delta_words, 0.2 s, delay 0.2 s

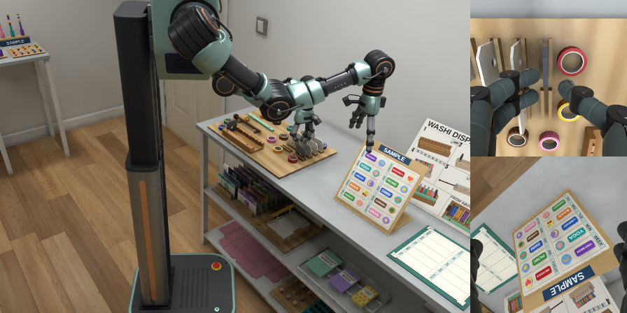R 426 637 1125, 0 100 0, -5 0 100, 126, tips 0 -75 146, 12 74 147, -12 74 147. L 299 846 1437, -1 100 -1, -83 -1 -56, 18, tips 0 18 146, 12 -17 147, -12 -17 146. Base. Camera 943, 2 55 84, 100 -4 0

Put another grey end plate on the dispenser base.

R left 1 L right 7 down 11 near 5 ccw 3t500500500i500500500m500500500 B500500500
